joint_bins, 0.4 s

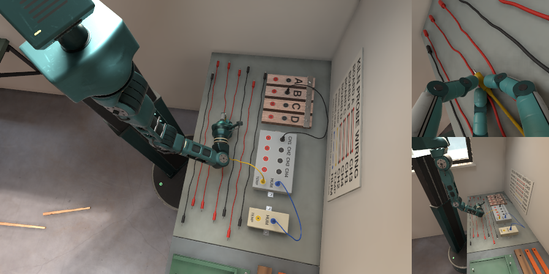R joints -30 -5 63 84 -99 58, 117 271 19, -50 58 -64, 42 -49 -76, 9, tips 0 -12 152, 13 7 152, -10 6 151. Torso joints 791. Base. Camera 550 -42 1247, -33 15 -93, 70 70 -14

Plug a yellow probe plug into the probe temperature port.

128 128 128 128 128 128 0 128 128 128 125 126 126 132 125 125 128 128 128 128
